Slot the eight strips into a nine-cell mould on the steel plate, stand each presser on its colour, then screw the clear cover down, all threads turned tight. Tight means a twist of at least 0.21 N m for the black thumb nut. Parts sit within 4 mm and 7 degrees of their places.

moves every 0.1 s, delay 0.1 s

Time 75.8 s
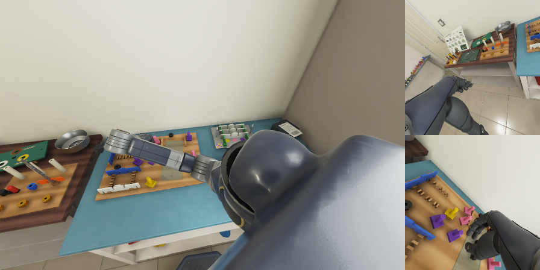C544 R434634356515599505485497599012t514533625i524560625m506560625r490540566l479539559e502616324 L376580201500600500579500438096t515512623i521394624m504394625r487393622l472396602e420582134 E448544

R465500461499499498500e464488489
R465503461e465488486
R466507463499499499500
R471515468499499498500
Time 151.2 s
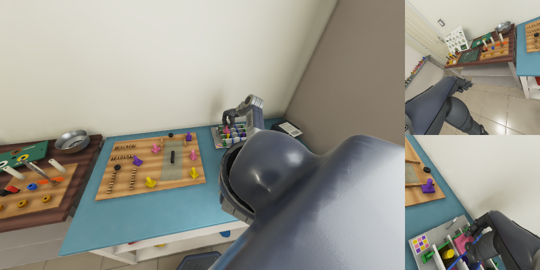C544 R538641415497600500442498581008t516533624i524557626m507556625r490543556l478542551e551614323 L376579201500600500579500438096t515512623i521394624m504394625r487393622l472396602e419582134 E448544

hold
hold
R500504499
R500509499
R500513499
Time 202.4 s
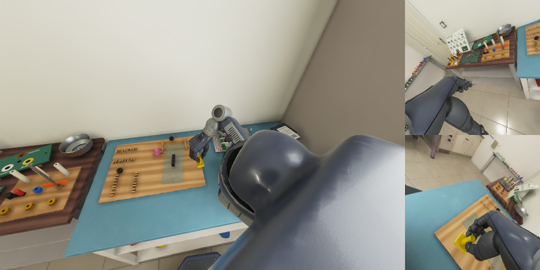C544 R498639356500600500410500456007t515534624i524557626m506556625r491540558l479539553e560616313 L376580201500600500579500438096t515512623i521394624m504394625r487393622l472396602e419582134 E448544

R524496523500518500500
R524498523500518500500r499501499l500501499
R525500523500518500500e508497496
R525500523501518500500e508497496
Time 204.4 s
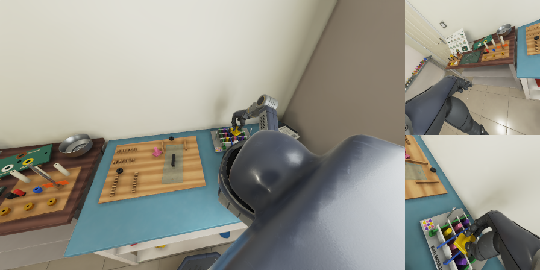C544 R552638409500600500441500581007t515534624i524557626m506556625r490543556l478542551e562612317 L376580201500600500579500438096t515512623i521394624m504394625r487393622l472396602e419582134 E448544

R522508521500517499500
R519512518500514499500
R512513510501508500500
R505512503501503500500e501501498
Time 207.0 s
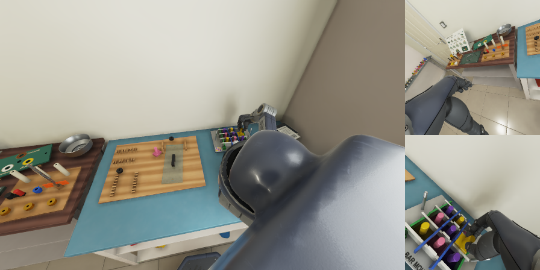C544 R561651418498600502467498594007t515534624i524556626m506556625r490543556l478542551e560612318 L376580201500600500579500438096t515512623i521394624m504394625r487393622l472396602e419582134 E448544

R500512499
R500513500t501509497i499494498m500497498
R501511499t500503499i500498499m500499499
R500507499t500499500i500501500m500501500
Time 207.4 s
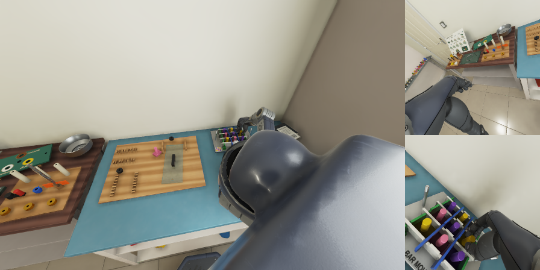C544 R561657417497600501467498594008t515533624i524556626m507556625r490543556l478542551e559613318 L376580201500600500579500438096t515512623i521394624m504394625r487393622l472396602e419582134 E448544

Rt500498500i500502500m500502500
Rt500497500i500503500m500503500
Rt500496500i500504500m500504500
R501499499t500496500
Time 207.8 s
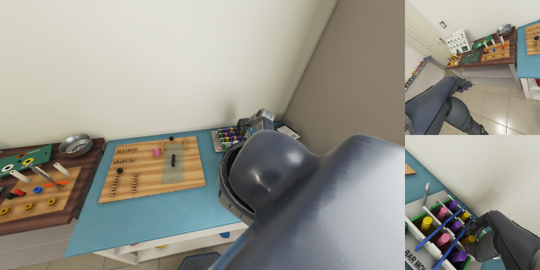C544 R561658417498600502467498594013t515531624i525559626m507559625r490543556l478542551e559613318 L376580201500600500579500438096t515512623i521394624m504394625r487393622l472396602e419582134 E448544

R501493499t500496500
R499484499t501497500
R492474497500501500500t500501500i499502500m500502500r500498503l500499501
R482469494t501500500i499504500m500504500r500498506l501498505
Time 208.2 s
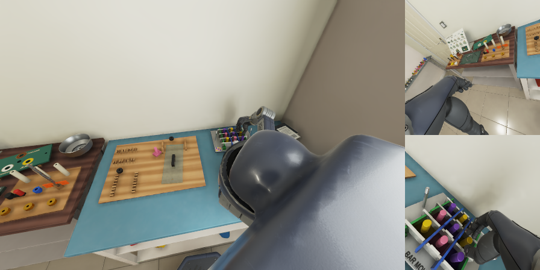C544 R561653417497600501467498594020t515527624i525562626m506562625r490543556l478542551e559613318 L376580201500600500579500438096t515512623i521394624m504394625r487393622l472396602e419582134 E448544

R467475491500501500500t500501500r500498506l500499504
R455484488500501500500r500500502l500500504e492511492
R450492486500501500500r500500502l500499504e490513492
R449497486499501500500r500499503l501499504
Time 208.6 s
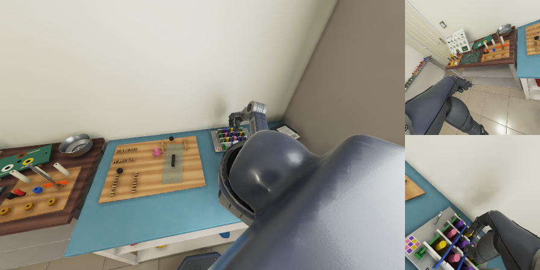C544 R545644413498600502469498595022t515528624i524566626m507565625r490541562l478540556e557616316 L376580201500600500579500438096t515512623i521394624m504394625r487393622l472396602e419582134 E448544

R449499487499501500500
R449499487500501500500r500500502
R450500486500502500500r500501502
R450500486
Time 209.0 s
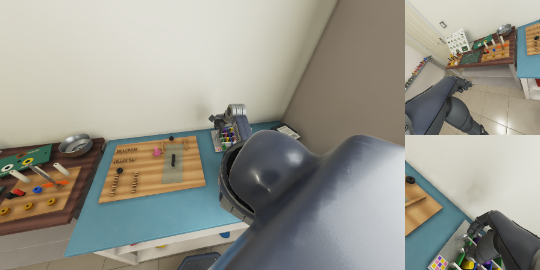C544 R522643408498600501471498596022t515528624i524566626m507566625r490540565l479539559e550621313 L376579201500600500579500438096t515512623i521394624m504394625r487393622l472396602e419582134 E448544

R449499487500501500500r500500501
R449500487e487501505
R449500487499501500500
R450499487
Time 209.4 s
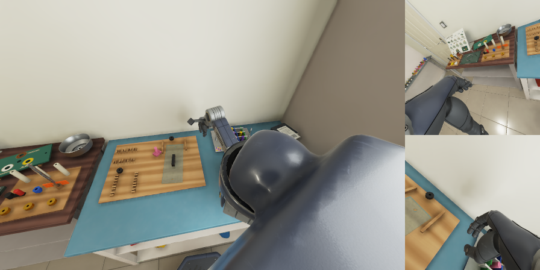C544 R499644402499600501473499596022t515528624i524566626m507566625r490540566l479539559e543624314 L376580201500600500579500438096t515512623i521394624m504394625r487393622l472396602e419582134 E448544

R450499487500501500500
R450500486500502500500
R449500486
R449499487500501500500e479492516
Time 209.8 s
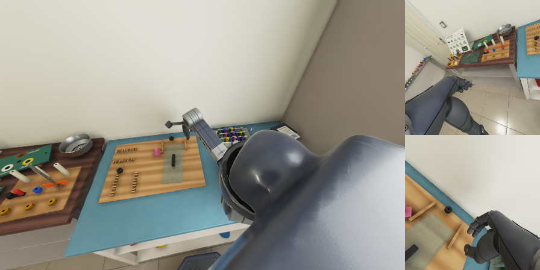C544 R476644396499600501475499597022t515528624i524566626m507566625r490540566l479539559e535623318 L376580201500600500579500438096t515512623i521394624m504394625r487393622l472396602e419582134 E448544

R450499487500501499500e477490517
R450500487500501500500e473490516
R450502487500501500500e471490514
R451504487500501500500e469489511
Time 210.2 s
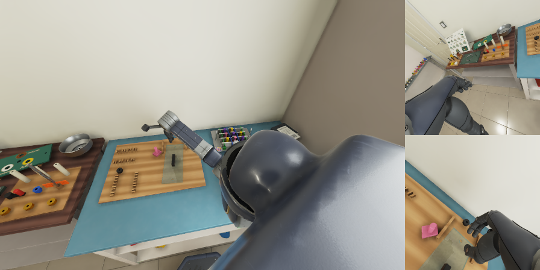C544 R454644391500600500476500597022t515528624i524566626m507566625r490540566l479539559e525619325 L376580201500600500579500438096t515512623i521394624m504394625r487393622l472396602e420582134 E448544

R456509488500501500500e470490507
R464515490500501500500e475493503
R478517494
R490514497
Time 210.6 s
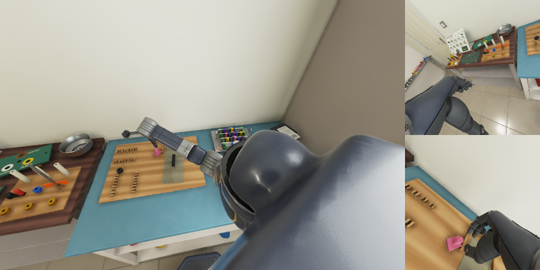C544 R436649386501600500478500598022t515528624i524566626m507566625r490540566l479539559e513615328 L376580201501600500579500438096t515512623i521394624m504394625r487393622l472396602e420582134 E448544

R498509499
hold
hold
hold
hold
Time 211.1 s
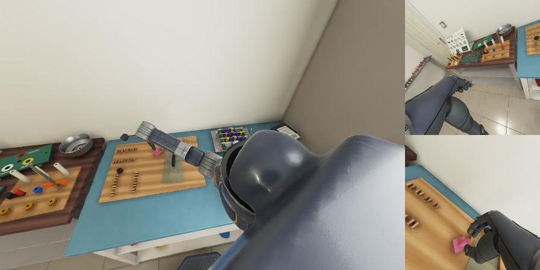C544 R434652386501600500478500598022t515528624i524566626m507566625r490540566l479539559e511616327 L376580201501600500579500438096t515512623i521394624m504394625r487393622l472396602e420582134 E448544

hold
hold
R501499501
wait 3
R503504501500501501500
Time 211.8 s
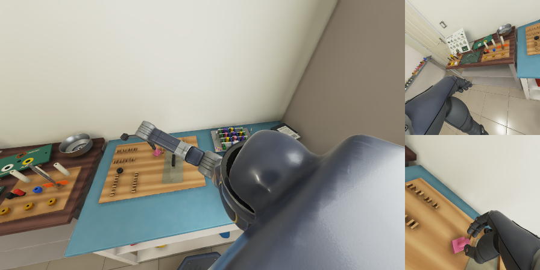C544 R434652386501600500478500598022t515528624i524566626m507566625r490540566l479539559e511616328 L376580201501600500579500438096t515512623i521394624m504394625r487393622l472396602e420582134 E448544

R505508502
R505509502
R503509501t500504500i500495500m500495500
R501509499i500494500
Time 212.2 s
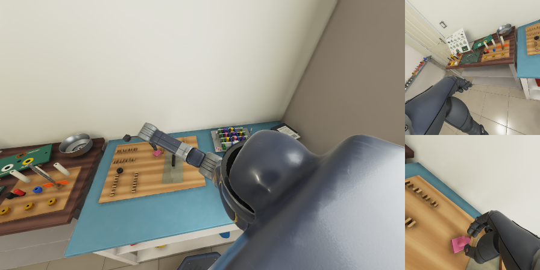C544 R435656387500600500479500598022t515528624i524566626m507565625r490540566l479539559e512617327 L376580201501600500579500438096t515512623i521394624m504394625r487393622l472396602e420582134 E448544

R500508499t500504500i500494500m500495500
Rt500504500i500494500m500494500
Rt500504500i500494500m500495500
Rt500499500i500499499m500494500
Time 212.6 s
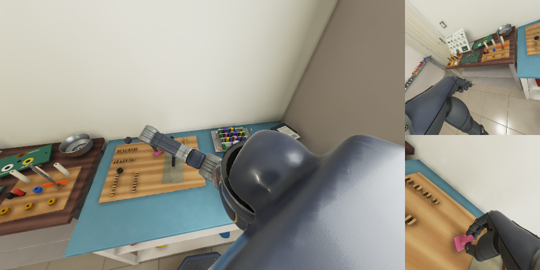C544 R435658387500600500479500598011t515532625i524559626m507558626r490540566l479539559e512617326 L376580201501600500579500438096t515512623i521394624m504394625r487393622l472396602e420582134 E448544

R501500500m500494500
Rt500503499i499495499m500499499
Rt501509498i499493499m500499498r500500499
Rt501513497i499492498m499498498r500500497l500500498
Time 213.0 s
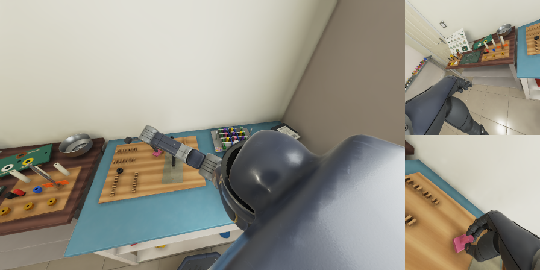C544 R435659387500600500479500598009t515531624i524558626m507553625r490540566l479539559e512617326 L376580201501600500579500438096t515512623i521394624m504394625r487393622l472396602e420582134 E448544

Rt502514496i498492497m499497498l501500497
Ri498491497r500500497
Ri498490497r500500497l501501497
Rm500499500r500500497
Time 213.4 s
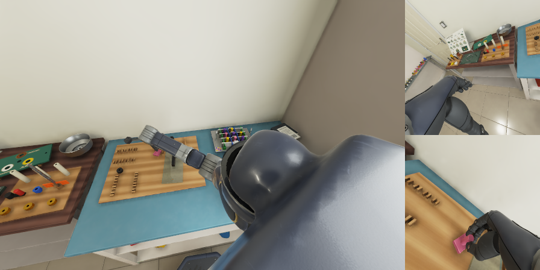C544 R435658387500600500479500598004t513535624i525558626m506551623r490540563l479539556e512617326 L376580201501600500579500438096t515512623i521394624m504394625r487393622l472396602e420582134 E448544

R501499500
R501494500t504510497i497489496r500500497l500500498
R501486500
R501476500
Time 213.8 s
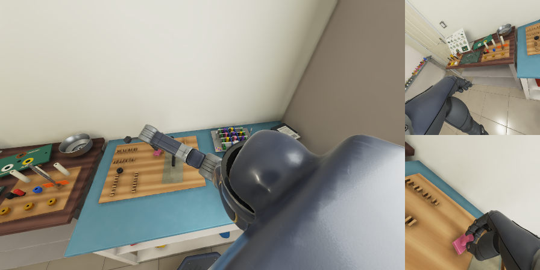C544 R435657387500600500479500598004t513535624i525558627m506551623r491540559l479540554e512617326 L376580201501600500579500438096t515512623i521394624m504394625r487393622l472396602e420582134 E448544

R503467500r500501498l500501498
R510460502500504500500e500489512
R518458506500508500500
R530466509499509500500t505510497r499501499l500501499
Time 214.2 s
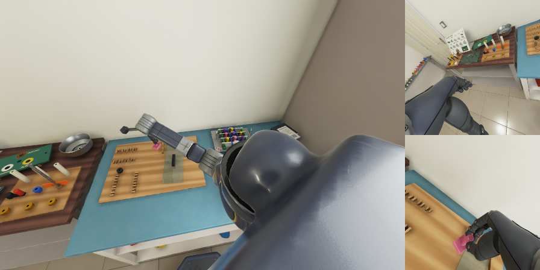C544 R438642388500600501483499598004t513535624i525558627m506551623r491541557l479541551e512614329 L376580201501600500579500438096t515512623i521394624m504394625r487393622l472396602e420582134 E448544

R541476513499509500500
R547487515500509500500
R549495516500509500500r500502499
R549498516500509499500e523504497
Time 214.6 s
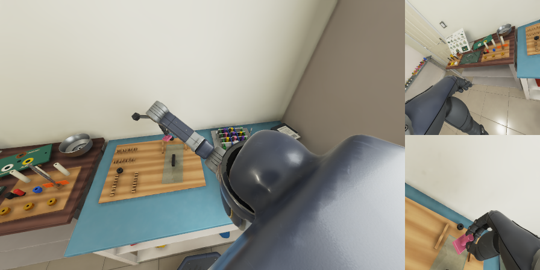C544 R455633393499600500497500600004t514535624i525558627m506550623r490542556l478542551e518614331 L376580201501600500579500438096t515512623i521394624m504394625r487393622l472396602e420582134 E448544

R549499516500509499500e522503497
R549500516500509500500e520504495
R549500516500509500500e519504495
R550499516500509500500
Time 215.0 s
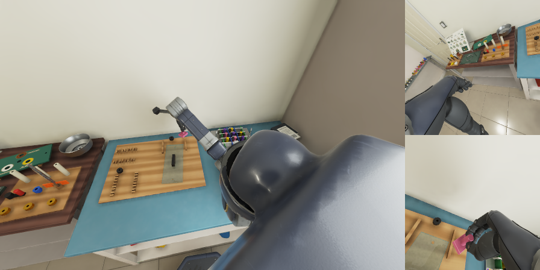C544 R474633400500600500509500600004t514535624i525558627m506550623r490543556l478542551e527616329 L376580201501600500579500438096t515512623i521394624m504394625r487393622l472396602e420582134 E448544

R550499515500509500500
R549499515500509499500t506510497i497488496
R549500516500510499500
R549500516500510500500e515497499
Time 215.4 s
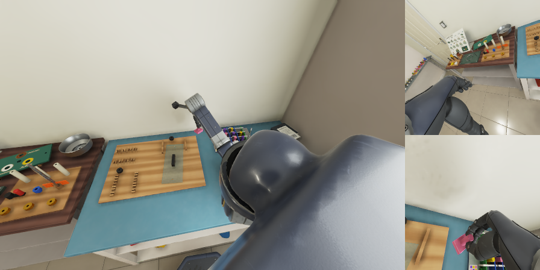C544 R499632408500600500524500597004t515535624i525558627m506550623r490543556l478542551e534617327 L376579201500600500579500438096t515512623i521394624m504394625r487393622l472396602e419582134 E448544

R549500515500509500500e516496500
R549499515501509500500e514495501
R549499516501509500500
R549499516500509500500
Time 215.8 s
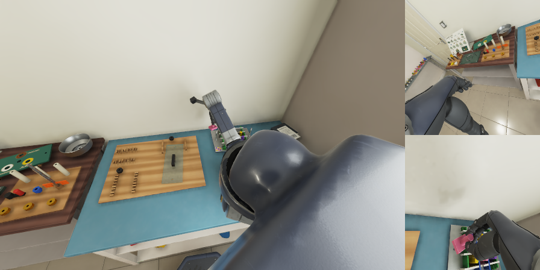C544 R520633415500600500538500592004t516535624i525558627m506550623r490543556l478542551e541615326 L376579201500600500579500438096t515512623i521394624m504394625r487393622l472396602e419582134 E448544

R549499515500509500500
R548500515501509499500
R549502515500510499500
R547506515500509500500e512488506
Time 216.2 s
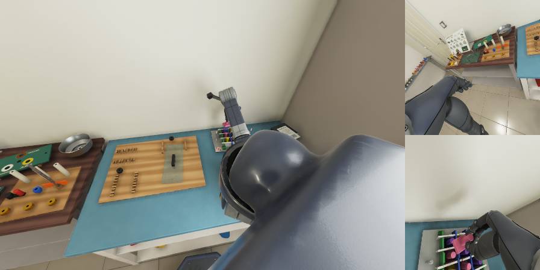C544 R539633421500600500549500587004t516535624i525558627m506550623r490543556l478542551e546612328 L376580201500600500579500438096t515512623i521394624m504394625r487393622l472396602e419582134 E448544

R544512514501509500500
R534519510501508500500
R522523506501506499500
R510520503
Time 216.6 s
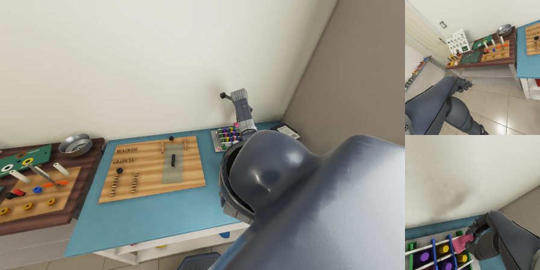C544 R559640427500600500561500579004t516535624i525558627m506550623r490543556l478542551e549608330 L376579201500600500579500438096t515512623i521394624m504394625r487393622l472396602e419582134 E448544

R502515500
R500507499500500500500
hold
R500499499
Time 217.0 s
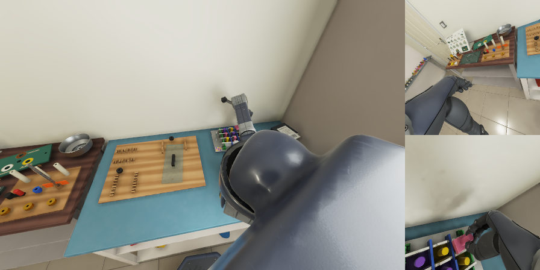C544 R560645428500600500562500578004t516535624i525558627m506550623r490543556l478542551e549609330 L376579201500600500579500438096t515512623i521394624m504394625r487393622l472396602e419582134 E448544

hold
hold
hold
R500499498
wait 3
R500499498502504501500
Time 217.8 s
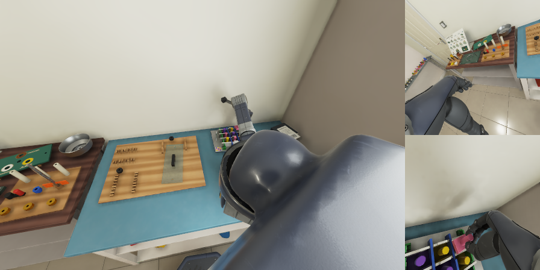C544 R560645428501600500562500578004t516535624i525558627m506550623r490543556l478542551e549609329 L376579201500600500579500438096t515512623i521394624m504394625r487393622l472396602e419582134 E448544

R501499496504508502500
R501499495504509502500
R501499496504509501500
hold
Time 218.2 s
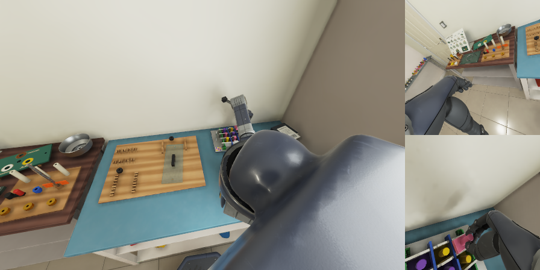C544 R560645427499600504570498572004t516535624i525558627m506550623r490543556l478542551e548611328 L376579201500600500579500438096t515512623i521394624m504394625r487393622l472396602e419582134 E448544

R500499498500502500500
hold
hold
R500499500
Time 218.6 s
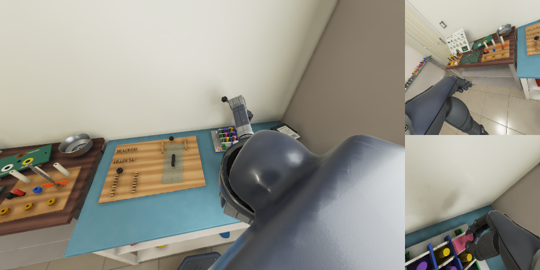C544 R560645426499600506573497568004t516535624i525558627m506550623r490543556l478542551e547611328 L376579201500600500579500438096t515512623i521394624m504394625r487393622l472396602e419582134 E448544

hold
R500500500
R500502499
R501504499
R501506499t504509498i497487495
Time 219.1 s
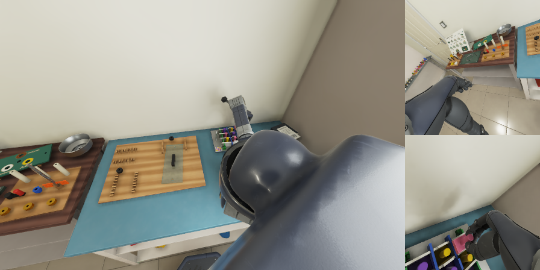C544 R560646427499600506573497568004t516535624i525558627m506550623r490543556l478542551e547611328 L376579201500600500579500438096t515512623i521394624m504394625r487393622l472396602e419582134 E448544

R500506499
R500506499
Rt504511497
R501501499501500500500
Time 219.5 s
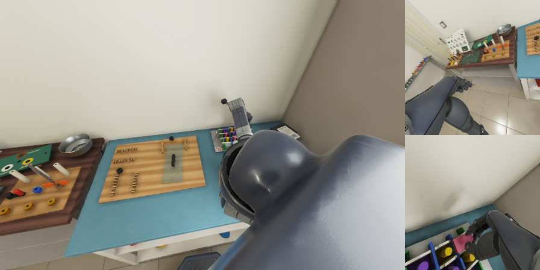C544 R560649426499600506573497568005t515533625i525557626m506550623r490543556l478542551e547612327 L376579201500600500579500438096t515512623i521394624m504394625r487393622l472396602e419582134 E448544

hold
R500499499
hold
R500498499
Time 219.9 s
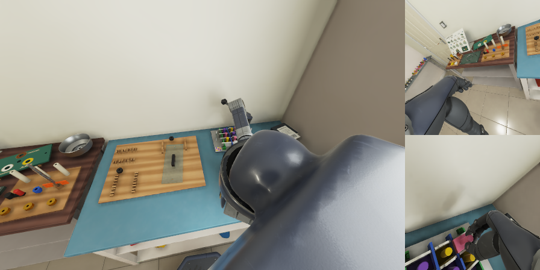C544 R560649427499600507573496568005t515533625i525557626m506550623r490543556l478542551e547612327 L376579201500600500579500438096t515512623i521394624m504394625r487393622l472396602e419582134 E448544

R501494499
R501490499
R501488500
R500490500
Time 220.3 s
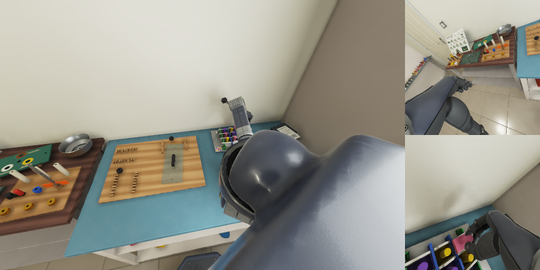C544 R560646427499600507573496568005t515533625i525557626m506550623r490543556l478542551e547612327 L376579201500600500579500438096t515512623i521394624m504394625r487393622l472396602e419582134 E448544

R500494499
hold
hold
R499501501495500495500
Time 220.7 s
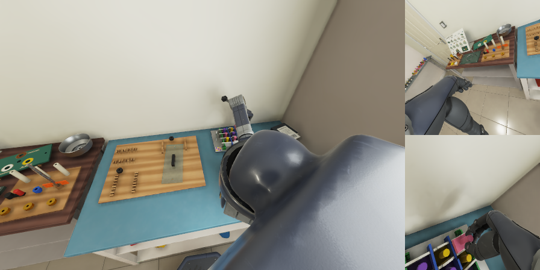C544 R560644427499600507573496568005t515533625i525557626m506550623r490543556l478542551e547611328 L376579201500600500579500438096t515512623i521394624m504394625r487393622l472396602e419582134 E448544

R497503502492501491500
R498503502494501494500
R500504500
R501505499
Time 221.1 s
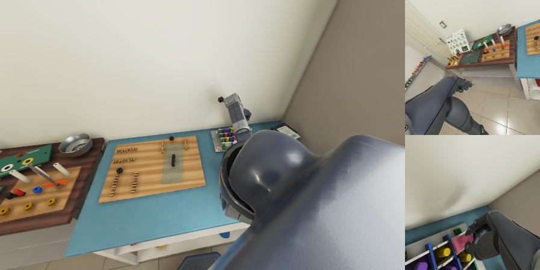C544 R559646427507600498573496568005t515533625i525557626m506550623r490543556l478542551e545608332 L376579201500600500579500438096t515512623i521394624m504394625r487393622l472396602e419582134 E448544

R501505499
R500505499
R500506499e502500499
R500504499
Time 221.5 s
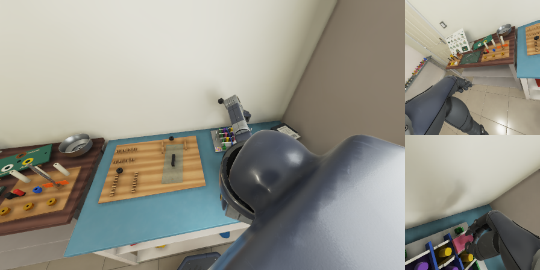C544 R559648427507600498573496568005t515533625i525557626m506550623r490543556l478542551e545608332 L376579201500600500579500438096t515512623i521394624m504394625r487393622l472396602e419582134 E448544

Rt505512497
hold
hold
R500499499
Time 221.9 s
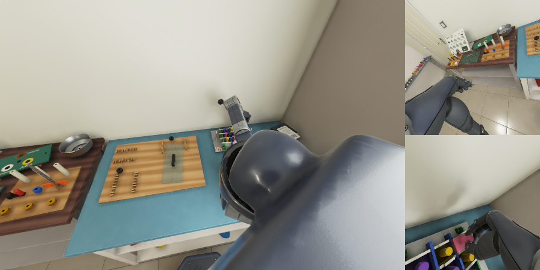C544 R559649427507600498573496568005t515534625i525557626m506550623r490543556l478542551e545608332 L376579201500600500579500438096t515512623i521394624m504394625r487393622l472396602e419582134 E448544

R501497499
R502496499
R504496499
R505498499
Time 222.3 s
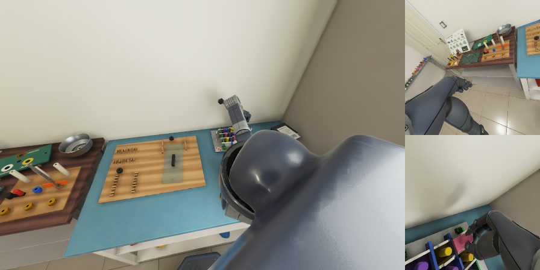C544 R560648427507600498573496568005t516533625i525557626m506550623r490543556l478542551e546608332 L376579201500600500579500438096t515512623i521394624m504394625r487393622l472396602e419582134 E448544

R505499499
R504499499
hold
hold
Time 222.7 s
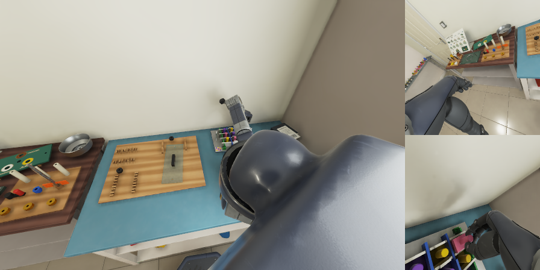C544 R561648427507600498573496568005t516533625i525557626m506550623r490543556l478542551e546608331 L376579201500600500579500438096t515512623i521394624m504394625r487393622l472396602e419582134 E448544

hold
R499499499
R498499499
R498500499
R500502499
R501503499
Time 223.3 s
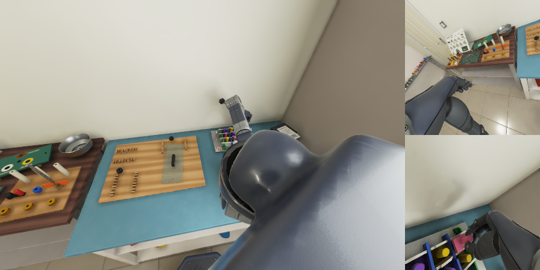C544 R561648427507600498573496568005t516533625i525557626m506550623r490543556l478542551e546608331 L376579201500600500579500438096t515512623i521394624m504394625r487393622l472396602e419582134 E448544

R500503499
R500503500
R500504500
R501502499
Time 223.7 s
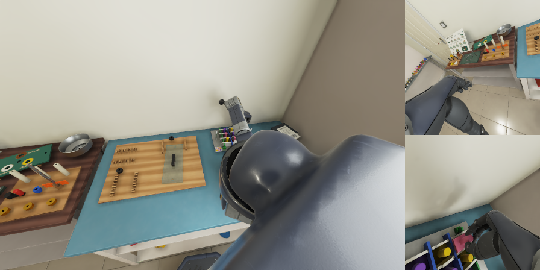C544 R561650427507600498573496568005t516533625i525557626m506550623r490543556l478542551e546608331 L376579201500600500579500438096t515512623i521394624m504394625r487393622l472396602e419582134 E448544

hold
hold
hold
R500504499
